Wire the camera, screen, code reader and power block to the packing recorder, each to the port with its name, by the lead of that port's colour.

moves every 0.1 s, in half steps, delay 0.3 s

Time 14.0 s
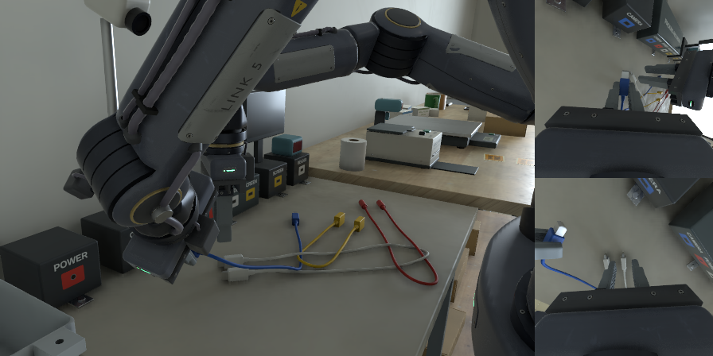C517 R482570398500600500472500596028e550497435 L475564374505566575537429561015e518463313

R503528499
R502514501
R502504501
hold
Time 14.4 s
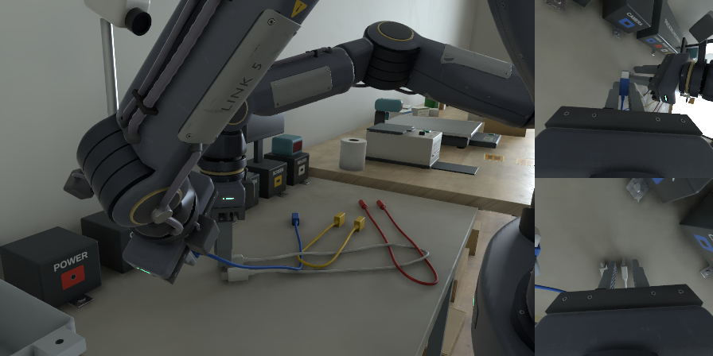C517 R482580398500600500475500597028e548503436 L475564374505566575536429561015e518463313

R503498499500500500472
hold
hold
hold
hold
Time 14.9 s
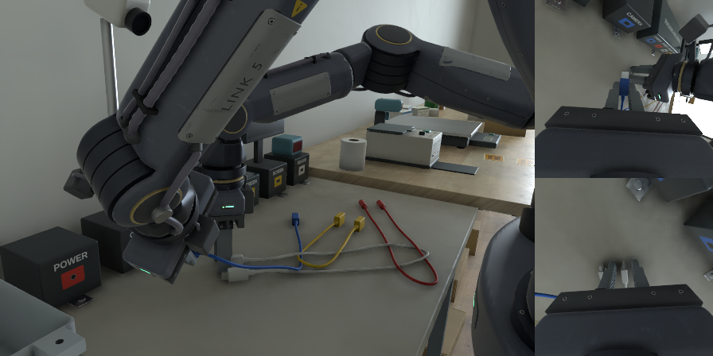C517 R482582397500600500475500597028e548503436 L475564374505566575537429561015e518463313

hold
hold
hold
hold
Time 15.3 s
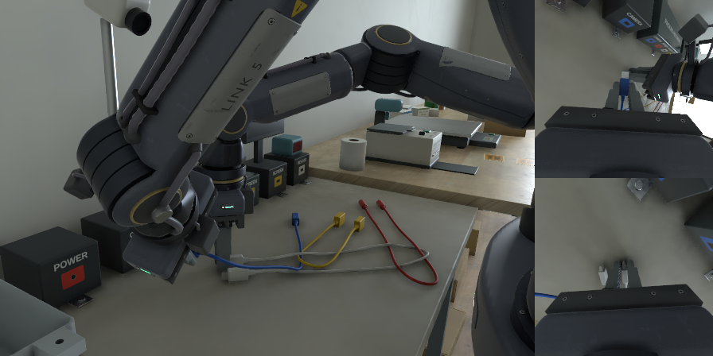C517 R482582397500600500475500597011e548503436 L475564374505566575537429561015e518463313

hold
R504484505
R506470510499502502500
R510454526499512502500
R515448543500524500500
R520454566498542499500
R524470584498558499500 L502498501499500502500
